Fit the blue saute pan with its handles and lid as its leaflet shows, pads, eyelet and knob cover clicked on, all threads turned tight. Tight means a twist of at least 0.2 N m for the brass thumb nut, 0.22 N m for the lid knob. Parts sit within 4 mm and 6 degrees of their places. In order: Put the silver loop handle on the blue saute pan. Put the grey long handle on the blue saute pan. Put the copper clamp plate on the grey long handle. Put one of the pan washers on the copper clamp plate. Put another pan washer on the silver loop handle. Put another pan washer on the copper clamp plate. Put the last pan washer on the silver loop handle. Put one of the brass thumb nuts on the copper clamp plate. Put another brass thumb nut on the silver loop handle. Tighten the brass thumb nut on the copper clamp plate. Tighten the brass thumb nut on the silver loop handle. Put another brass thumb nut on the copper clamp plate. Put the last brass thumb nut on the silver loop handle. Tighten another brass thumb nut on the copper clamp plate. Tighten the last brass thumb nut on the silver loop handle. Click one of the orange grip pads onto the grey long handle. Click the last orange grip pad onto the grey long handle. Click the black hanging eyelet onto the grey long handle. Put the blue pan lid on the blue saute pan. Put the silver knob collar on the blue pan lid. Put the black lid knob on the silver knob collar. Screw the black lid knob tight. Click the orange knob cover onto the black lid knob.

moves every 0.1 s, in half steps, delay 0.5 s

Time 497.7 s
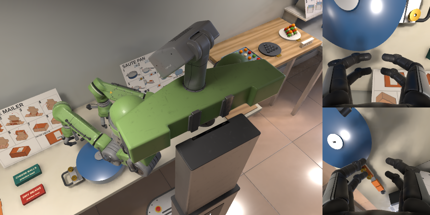C550 R423760450500600500496500600044t519470646i518530647m482530646r482470646e497705431 L379775433498600504415500447021t518519630i518482630m482483630r482518630e442735388

B529468499
B522476499
B515484500
B507492500
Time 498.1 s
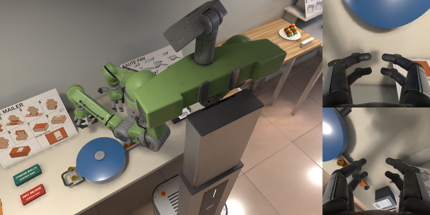C550 R432760477500600500497500600044t519470646i518530647m482530646r482470646e506705457 L389775459498600504415500447021t518519630i518482630m482483630r482518630e452735415

hold
hold
hold
hold
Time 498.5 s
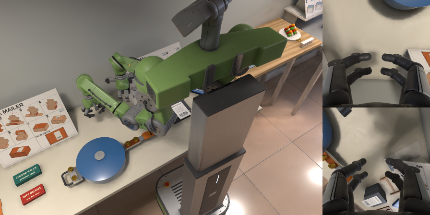C550 R438760493500600500497500600044t519470646i518530647m482530646r482470646e513705474 L395775476498600503415500447021t518519630i518482630m482483630r482518630e458736432

hold
hold
hold
hold
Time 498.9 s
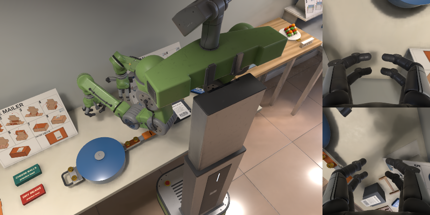C550 R438760493500600500497500600044t519470646i518530647m482530646r482470646e514705477 L395775476498600504415500447021t518519630i518482630m482483630r482518630e459736435

hold
hold
R516490509500522500500
R531482520500546500500
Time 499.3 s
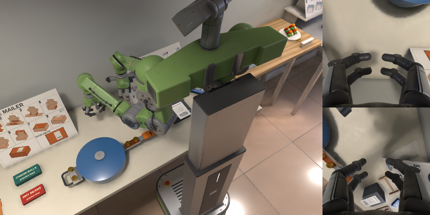C550 R439760494500600500497500600044t519470646i518530647m482530646r482470646e514705477 L395775477498600504415500447021t518519630i518482630m482483630r482518630e459735435

R551480533500568500500
R570486544500584500500
R581492553500594500500
R585496555501596498500
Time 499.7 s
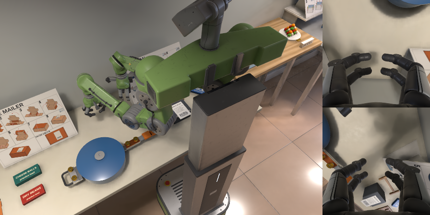C550 R439760494500600500498500600044t519470646i518530647m482530646r482470646e514705477 L395775476498600504415500447021t518519630i518482630m482483630r482518630e459735435

R586498557501596498500
R588498558499596497500
R590500559499598497500
R590500559499598497500
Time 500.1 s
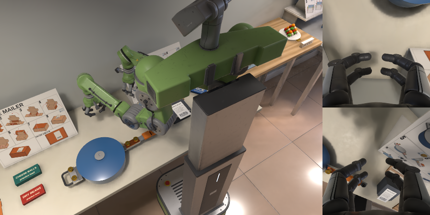C550 R450757501499600500549500587044t519470646i518530647m482530646r482470646e521709479 L395775476498600504415500447021t518519630i518482630m482483630r482518630e459735435

R590500559501596498500
R589500561501596498500
R587500560499596497500
R588500558499596497500
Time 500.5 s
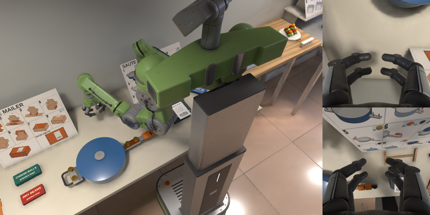C550 R468756514499600500594501535044t519470646i518530647m482530646r482470646e534715482 L395775476498600504415500447021t518519630i518482630m482483630r482518630e459735435

R589500561499598497500
R589500561501598498500
R589500561501598498500
R589500561499596497500
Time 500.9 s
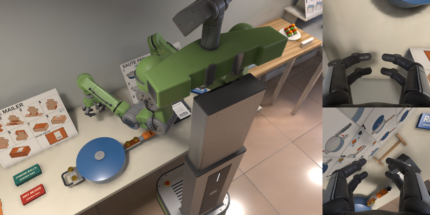C550 R486756526499600500594501466044t519470646i518530647m482530646r482470646e545719483 L395775476498600504415500447021t518519630i518482630m482483630r482518630e459735435

R586500562499596497500
R586502562501596498500
R584500563501596498500
R581500564501596498500
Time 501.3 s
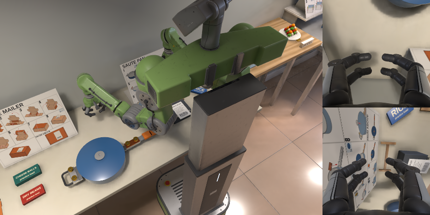C550 R504756539499600500550501413044t519470646i518530647m482530646r482470646e552722486 L395775476498600504415500447021t518519630i518482630m482483630r482518630e459735435

R578498567501596498500e514490539
R572498571501596498500e515480541 Le500500500
R565498576503596499500e511474549 Le499502502
R558500582503596499500e508476556 Le499504502
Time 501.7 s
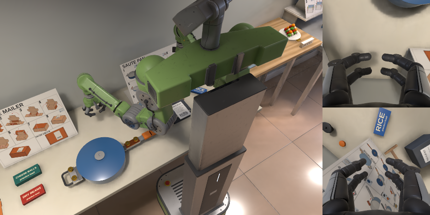C550 R522756552499600500481500402044t519470646i518530647m482530646r482470646e558722489 L395775476498600504415500447021t518519630i518482630m482483630r482518630e459735435

R549500587503596499500e507484569
R542500588503596499500
R535506585502596501500
R529516578502596501500
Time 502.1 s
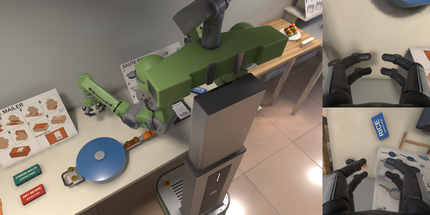C550 R537756566500600499422499437044t519470646i518530647m482530646r482470646e561719497 L395775476498600504415500447021t518519630i518482630m482483630r482518630e459735435

R524532565503596499500
R520544550504594500500
R513560536504596500500
R508572526503596499500
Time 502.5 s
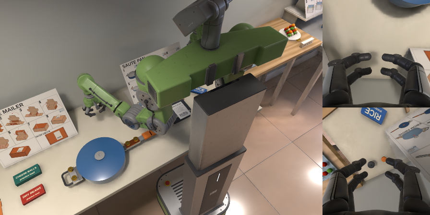C550 R547757585500600499400500503044t519470646i518530647m482530646r482470646e563716511 L395775476498600504415500447021t518519630i518482630m482483630r482518630e459736435

R505582518503594499500
R502584510504588500500
R499572502504572500500
R499552497502552501500
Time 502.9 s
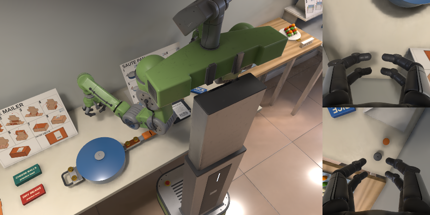C550 R552765598500600499425501566044t519470646i518530647m482530646r482470646e564719524 L395775477498600504415500447021t518519630i518482630m482483630r482518630e459736435

R497526497502526501500
hold
hold
R501500498502500501500
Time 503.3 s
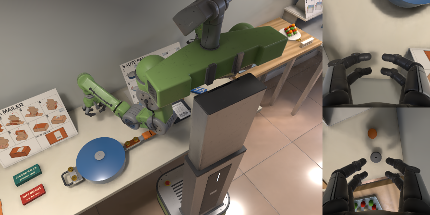C550 R554782602500600499482501598044t519470646i518530647m482530646r482470646e565727526 L395775477498600504415500447021t518519630i518482630m482483630r482518630e459736435

R501500498
hold
hold
hold
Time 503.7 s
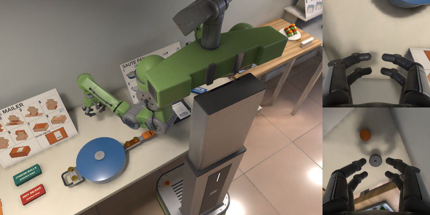C550 R553787602500600499499501600044t519470646i518530647m482530646r482470646e565729526 L395775476498600504415500447021t518519630i518482630m482483630r482518630e459736435

hold
R499498497
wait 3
R502514495
R504528491
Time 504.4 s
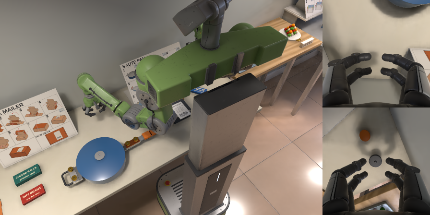C550 R553787602500600500499500600044t519470646i518530647m482530646r482470646e565730525 L395775476498600504415500447021t518519630i518482630m482483630r482518630e459736435

R504536491
R502534496501500498500
R502532496
R501528498
R502518496
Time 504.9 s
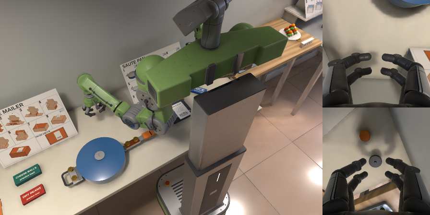C550 R553788602500600500499500600044t519470646i518530647m482530646r482470646e565730525 L395775476498600504415500447021t518519630i518482630m482483630r482518630e459736435

R501504498
hold
Rt500502500i500497500m500498500r500503500
Rt500505500i500495500m500495500r500505500
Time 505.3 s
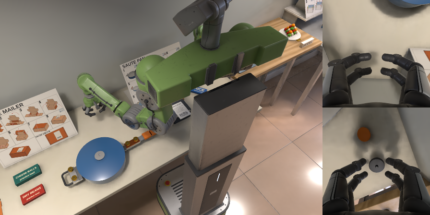C550 R554796601501600500499500600044t519470646i518530647m482530646r482470646e565732524 L395775476498600504415500447021t518519630i518482630m482483630r482518630e459736435

Ri500495500
Rt500505500i500495500m500495500r500505500
Rt500505500i500495500m500496500r500505500
Ri500495500m500496500r500505500
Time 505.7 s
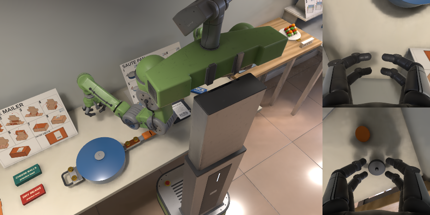C550 R554798601501600500499500600044t519470646i518530647m482530646r482470646e565732524 L395775476498600504415500447021t518519630i518482630m482483630r482518630e459736435

Rt500504500i500495500m500496500r500505500
Rt500504500i500495500m500496500r500505500
Rt500505500i500499500m500496500r500505500
Rt500499500m500496500r500499500
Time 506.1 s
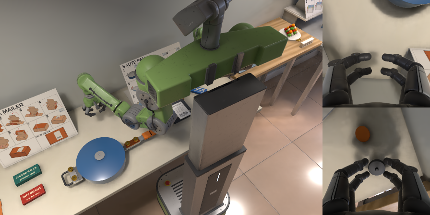C550 R554798601501600500499500600032t519476646i518524647m482524646r482476646e565732524 L395775476498600504415500447021t518519630i518482630m482483630r482518630e459736435

Rt500502499i500494498m500497499r500504499
Rt500507497i500487495m500490496r500510496
Rt500509497i500486495m500489496r500514495
Ri500488496
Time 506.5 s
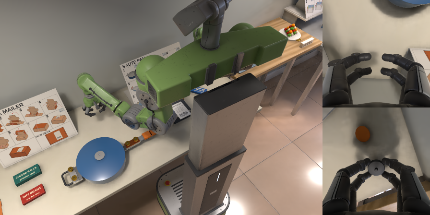C550 R554798601501600500499500600024t519480647i518521647m482520646r482480647e565732524 L395775476498600504415500447021t518519630i518482630m482483630r482518630e459736435

Rm500491497r500512496
R501490498
R501480498
R501472498
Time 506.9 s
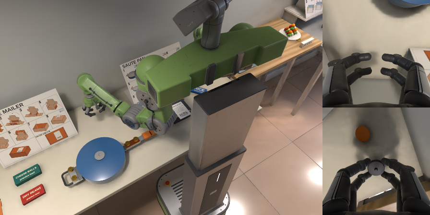C550 R554798601501600500499500600022t519481646i518519646m482518646r482481646e565732524 L395775476498600504415500447021t518519630i518482630m482483630r482518630e459736435

R502468496
R501466498
R501468498
R501478498
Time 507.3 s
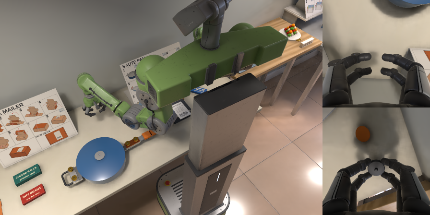C550 R554797601501600500499500600021t519482646i518519646m482518646r482482646e565732524 L395775476498600504415500447021t518519630i518482630m482483630r482518630e459736435

hold
hold
hold
R501478498500480500500
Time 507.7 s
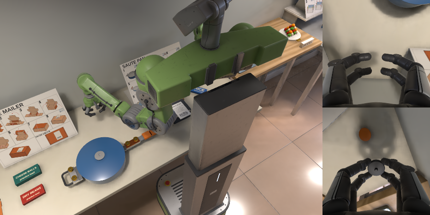C550 R554791601501600500499500600021t519482646i518519646m482518646r482482646e565732524 L395775476498600504415500447021t518519630i518482630m482483630r482518630e459736435

R501456498500456500500
R500440496499440502500t499508497i500488496m500490496
R500436491497432501500t499509497i500486496m500488496r500514495
R497436486498426499500t500510496i500484495m500486495r500516494
R495442481500424500500t500511496
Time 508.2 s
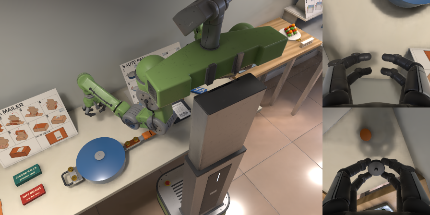C550 R554789601501600500499500600021t519482646i518519646m482518646r482482646e565731524 L395775476498600504415500447021t518519630i518482630m482483630r482518630e459736435

R493450475500424500500i500484494
R493454471498426499500m500486495
R492462464498426499500
R490468458498426499500
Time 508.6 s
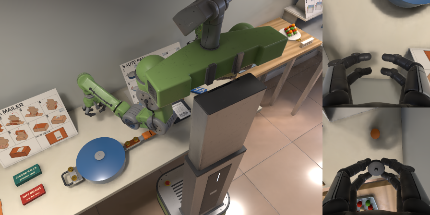C550 R554778600500600500461500592021t518482646i518519646m482518646r482482646e565728525 L395775476498600504415500447021t518519630i518482630m482483630r482518630e459736435

R487476451498424499500
R483480444498424499500
R482488436498426499500
R480494432498426499500
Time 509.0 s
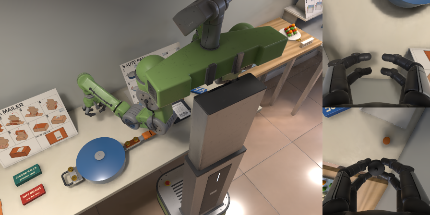C550 R552767596500600501419500558020t519482646i518518646m482518646r482483646e564725522 L395775476498600504415500447021t518519630i518482630m482483630r482518630e459736435

R476500430496424498500
R473500431496424498500
R470500434498426499500
R466500437497426501500
